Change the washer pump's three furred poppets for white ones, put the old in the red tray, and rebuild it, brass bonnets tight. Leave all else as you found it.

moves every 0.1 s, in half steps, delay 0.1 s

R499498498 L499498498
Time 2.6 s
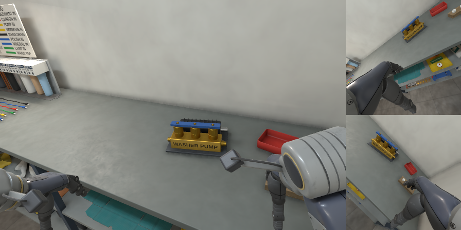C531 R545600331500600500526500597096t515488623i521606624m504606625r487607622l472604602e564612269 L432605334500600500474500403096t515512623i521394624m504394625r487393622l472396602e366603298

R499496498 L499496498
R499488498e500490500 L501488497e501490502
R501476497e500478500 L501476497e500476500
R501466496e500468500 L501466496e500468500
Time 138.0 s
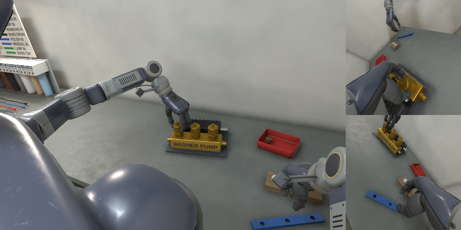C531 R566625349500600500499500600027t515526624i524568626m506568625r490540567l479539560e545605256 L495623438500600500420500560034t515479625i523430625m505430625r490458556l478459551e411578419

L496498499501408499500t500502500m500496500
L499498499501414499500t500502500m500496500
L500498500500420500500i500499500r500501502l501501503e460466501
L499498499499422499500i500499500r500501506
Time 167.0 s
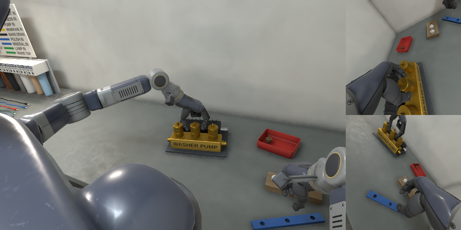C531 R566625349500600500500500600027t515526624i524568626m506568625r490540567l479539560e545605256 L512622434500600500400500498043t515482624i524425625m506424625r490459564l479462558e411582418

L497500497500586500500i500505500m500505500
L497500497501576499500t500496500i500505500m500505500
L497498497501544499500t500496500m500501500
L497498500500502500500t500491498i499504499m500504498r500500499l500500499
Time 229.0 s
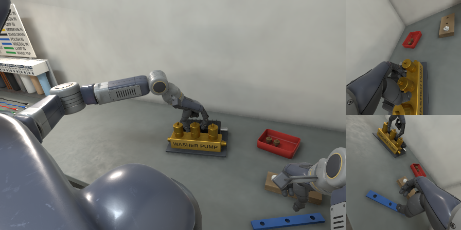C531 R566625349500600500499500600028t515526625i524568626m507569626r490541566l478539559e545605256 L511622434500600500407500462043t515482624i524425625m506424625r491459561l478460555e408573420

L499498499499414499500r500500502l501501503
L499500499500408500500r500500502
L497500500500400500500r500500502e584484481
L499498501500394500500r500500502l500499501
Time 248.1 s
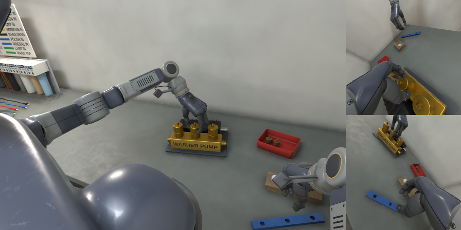C531 R566625349500600500500500600028t515526625i524568626m507569626r490541566l478539559e545605256 L511624434500600500420500560033t515478624i524431625m507429625r490457556l478458551e427581414

L496500499501418499500t500503500i500495500m500495500
L497500500501414499500t500504500i500496500m499494500r500500503l500502504
L497500497499414499500m500498500r500501504l500501503
L498500496499414499500t501501500r500502507l501502506e487522496
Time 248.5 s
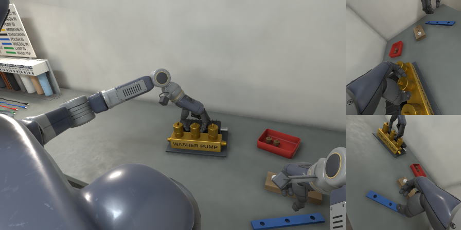C531 R565625349500600500500500600028t515526625i524568626m507569626r490541566l478539559e545605256 L511624434499600501400499505042t514481624i524425625m507424625r490457557l478459552e412585417

L500498497499412499500m500501500r500501504l501501504e513530490
L499498499499410499500r500499503l501501504
L497498500500408500500r500500502l500500502
L497500500499408501500t500498500i500501500m500501500r500501503l500500502
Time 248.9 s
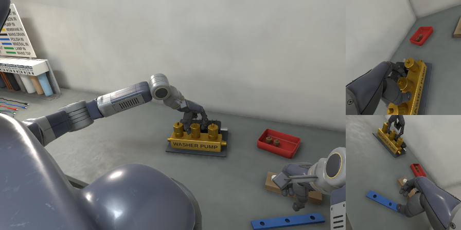C531 R566625349500600500500500600028t515526625i524568626m507569626r490541566l478539559e545605256 L511624434500600500418500442043t515482624i524425625m507424625r490459563l479461558e412589416

L499502499499408501500t500490500i500510500m500510500e572486486
L497502500500408503500t500493499i499503500m500503499
L497500500501436501500t501480495i499509498m499509497r500500498l500500498
L496500499500472500500t504468488i498515495m499514494r500500497l501500497
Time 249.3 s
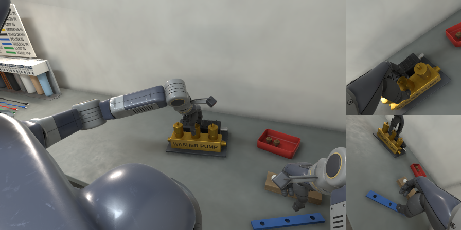C531 R566625349500600500500500600028t515526625i524568626m507569626r490541566l478539559e545605256 L512624434500600500475500403033t514477624i524429626m507429625r490460566l479461560e426587413

L494498500t506462484i498519494m499519493r500500497
Lt505467487i498516495m500517494r500500497l501499497
L494498500500516503500t505462484i497520494m499520493r500500497
L494498500501538501500t505462483r500500497l500500498e468498513
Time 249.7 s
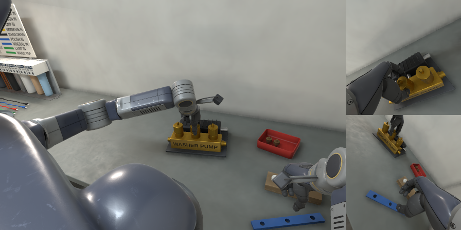C531 R566625349500600500500500600028t515526625i524568626m507569626r490541566l478539559e545605256 L512624433501600500486500401029t515474624i524430625m506429624r490460562l479461556e429587412

L494498500500550500500t504461483i497521494r500500497l500500498
L494498500500554500500l500500498
L497498500500540500500t501462483r500499498l500499498
Lt499463484m501517493r500499498l500499498
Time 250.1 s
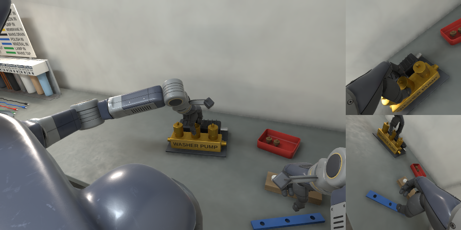C531 R566625349500600500499500600028t515526625i524568626m507569626r490541566l478539559e545605256 L511624434500600500454500411029t519474624i523429625m505431625r490460559l479460553e421587414

Lt497464485i499521494m501516494
Lt496465485i499520494m501515494r499499499l500499499
L499498499499504499500t495466486i499519494
L499498499499522499500t495467487i498518495m500514495r500499499
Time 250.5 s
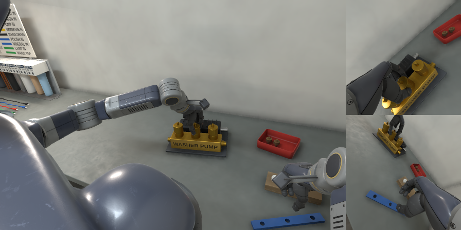C531 R566625349500600500499500600028t515526625i524568626m507569626r490541566l478539559e545605256 L511624434500600500449500414029t520474624i524430625m505431625r490459557l478459551e419588415

L497498497500546500500t495468487i498517495r500498499
L497498497500558500500e463502506
L499498499501562499500t494469488
L499498499501544499500
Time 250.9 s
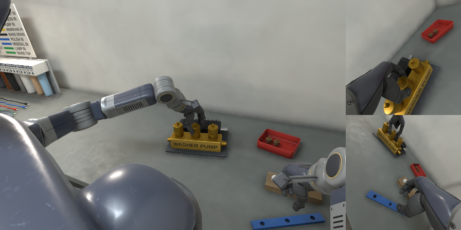C531 R566625349500600500499500600028t515526625i524568626m507569626r490541566l478539559e545605256 L511624434499600500427499432029t519474624i524430625m504431625r490457556l478458551e414588416

hold
L500498497500506500500
Lt493470488m502513495
hold
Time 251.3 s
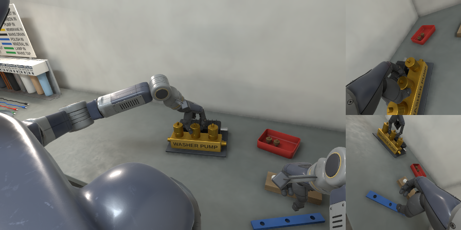C531 R566625349500600500499500600028t515526625i524568626m507569626r490541566l478539559e545605256 L511624434500600500415500447028t519474624i524430625m504432625r490457556l478458551e411589416

Lt492468487
L500498497500522500500
L500498497500548500500
L501498496499542499500
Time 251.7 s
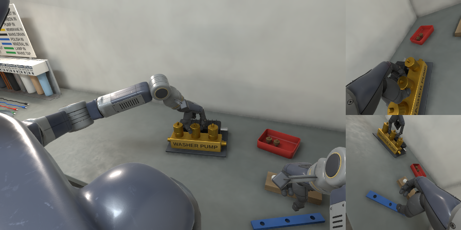C531 R566625349500600500499500600028t515526625i524568626m507569626r490541566l478539559e545605256 L511624434500600500412500452028t517474624i524429625m505432625r490457556l478458551e411589416

L501498493499520499500
Lt490467486i498520494
L503498489t498471488m501511495
L503498489500504500500t500474491i499518495m501509496
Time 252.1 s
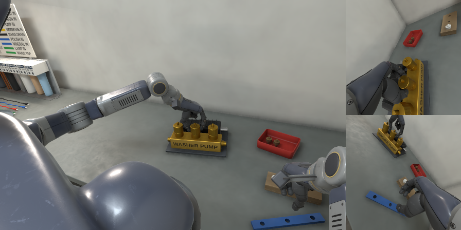C531 R565625349500600500499500600028t515526625i524568626m507569626r490541566l478539559e545605256 L511624435500600500405500468026t510472623i524429625m505434625r490457556l478458551e410590416

Lt500488497i500508499m501504499
Lt500501500i500499500m500499500
L503498489499502501500t500501500i499498500m500498500
Lt500502500i499497500m500497500
Lt501502500i500496500m500497500
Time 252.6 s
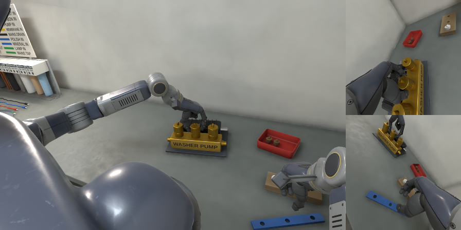C531 R565625349500600500500500600028t515526625i524568626m507569626r490541566l478539559e545605256 L511624435500600500405500469031t509475623i524427625m505431625r490457556l478458551e410590416

L497498494500500500500t503503500m500498500r500501502l500501501
L497480497500508500500t505508500i500495500m501492500r500502504e502486504
L497454500500522500500t505508501i500498500m501494500r500503505l501502505e506472508
L511444497500530500500t503504501r500501506l501501503e526468505
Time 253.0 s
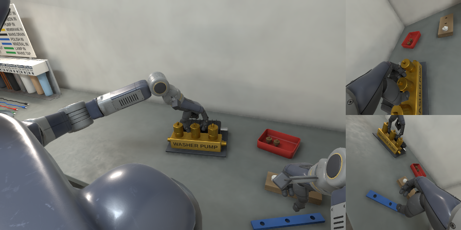C531 R566625348500600500500500600028t515526625i524568626m507569626r490541566l478539559e545605256 L512623433500600500404500472041t512480624i524423625m505426625r490458558l478459552e411589416

L535450489500532500500i500501500r500500504e548468499
L558470483500532500500t500499500r500499503l500500502e569472491
L572490480500532500500t500499500r500500502e584478481
L559518485500532500500r500500502
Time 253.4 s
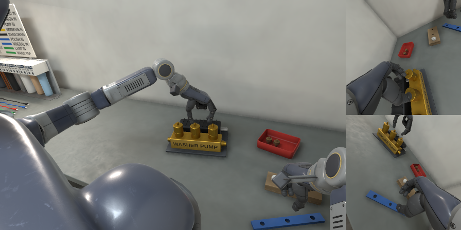C531 R566625349500600500500500600028t515526625i524568626m507569626r490541566l478539559e545605256 L519613432500600500400500496047t515484624i524422625m506422625r490459564l478460556e420582416

L528544491500532500500t500498500i500502500m500501500r500501502l501500503
L506554497501530499500t500490500i500510500m500510500
L497546500500530497500t500488500i500512500m500512500
L496530499499522499500t500495500i500505500m500505500
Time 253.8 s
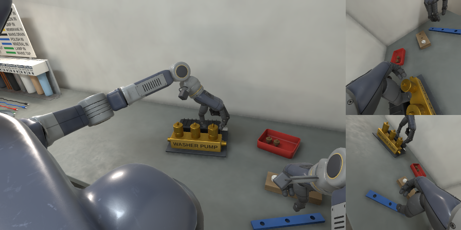C531 R566625349500600500500500600028t515526625i524568626m507569626r490541566l478539559e545605256 L528620429500600500402500520040t515481625i524426626m506425625r490460566l479461559e431583412

Lt501489497i499504498m500503498r500500498l500500499
L496504499t503472490i498511496m500510495r500500497l500500497
Lt505459482i498519494m499517493r500500497
L497500500501500499500t504461483r500500497l501500497
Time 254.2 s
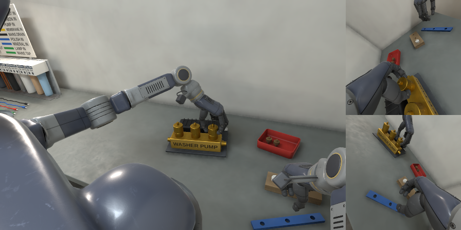C531 R566625349500600500499500600028t515526625i524568626m507569626r490541566l478539559e545605256 L528624429500600499404500529031t516476624i523431625m506430624r490460565l479461558e434584410

Lt503460482i497521493m500520492r500500497
Li497521493r500500497l501499498
L500500500501484501500t503461483r500500497l500500498
L500500500501460501500
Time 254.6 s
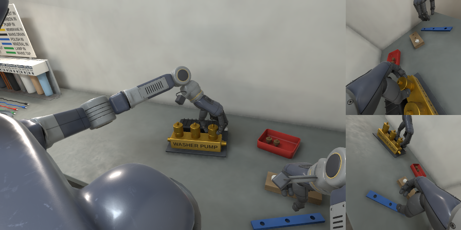C531 R566625349500600500499500600028t515526625i524568626m507569626r490541566l478539559e545605256 L528624429501600500404501530029t516475624i524431625m506430624r490460561l479460555e433584410

L497500500500448500500t503463485i497518495m499518494r500499497l500500498e468506513
L499500501499444499500t506466486i497515495m498517494
L497500503500434500500t509469489i497513496m498516494l500499498e484514502
L497500506500420500500t513471491i497510497m498515495r499499499e503534489
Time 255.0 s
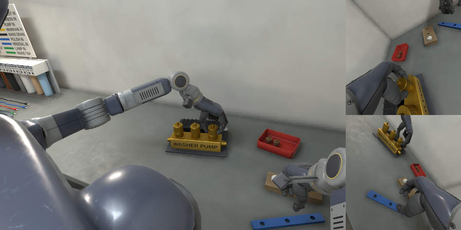C531 R566625348500600500500500600028t515526625i524568626m507569626r490541566l478539559e545605256 L528624428500600499400500496028t507475623i525435625m507429625r490459558l479460552e427586413

L496500507500408500500t515473492i497508498l500499499e525546474
L496500507501398501500t515474492m499515495r500499499e546534466
L496500504501392501500t509474492i497512497r500499499
L496500502501388501500t503472490i498515495r500498499l500499500
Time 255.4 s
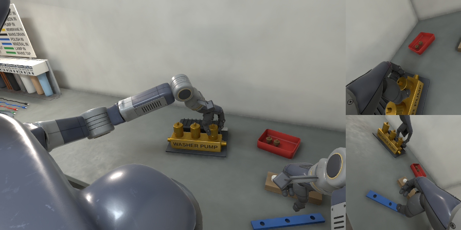C531 R566625349500600500500500600028t515526625i524568626m507569626r490541566l478539559e545605256 L528624429500600499423499436029t517475624i524431625m506430625r490458557l478459551e432594408

L496500499501390501500t501467487i498518494m500516494
L496500499501398501500t501465486i498519494
L494500500500408500500t501464485i497520494m500518493
L493500499500438500500
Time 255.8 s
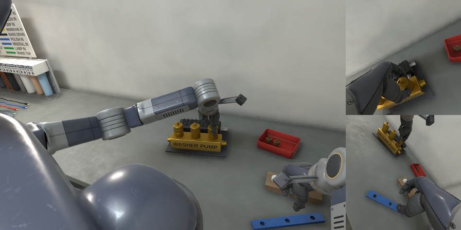C531 R566625349500600500499500600028t515526625i524568626m507569626r490541566l478539559e545605256 L528624429500600500502500400029t518475624i525432625m506431625r490457556l478458551e453587395

L493500499501476501500i496519494
Lt502465486i496518494m499517493
hold
Lt501471490i498515496m499514495
